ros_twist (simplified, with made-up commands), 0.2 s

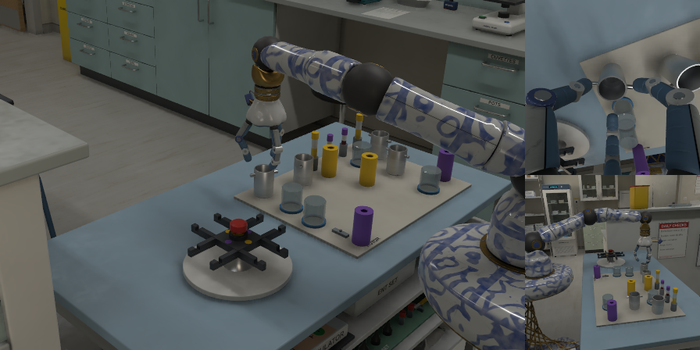R 672 61 107, 0 0 -100, -76 -65 0, 61, tips 0 -39 146, 34 19 146, -33 19 147. Base. Camera -310 1124 764, 61 -66 -44, -72 -69 3

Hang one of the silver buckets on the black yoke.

twist: {linear: {x: 0.002, y: 0.001, z: -0.022}, angular: {x: 0.00, y: 0.00, z: -0.26}}
gripper: {position: 0.061}
thumb: {thumb_x: 0.000, thumb_y: 0.000, thumb_z: 0.000}
index: {index_x: 0.000, index_y: 0.000, index_z: 0.000}
middle: {middle_x: 0.000, middle_y: 0.000, middle_z: 0.000}
cmd_vel: {linear: {x: 0.000, y: 0.000}, angular: {z: 0.00}}
